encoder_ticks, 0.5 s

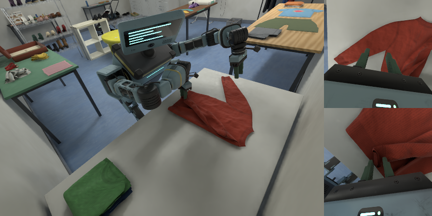R joints 134 6 -89 109 -82 90 -149, 383 44 39, 0 -1 -100, 95 -32 1, 27. L joints 143 37 -85 80 -88 97 -136, 633 238 182, 24 0 -97, 0 -100 0, 47. Torso joints 265. Base. Camera 863 -585 669, -55 49 -67, 73 67 -12
3573,2122,1030,3285,1118,3067,351,27,3674,2464,1080,2957,1042,3156,496,47,265,0,0,2048

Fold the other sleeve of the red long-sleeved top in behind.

3615,2084,1066,3224,1190,3112,465,30,3640,2392,1069,2864,986,3085,471,47,265,0,0,2048
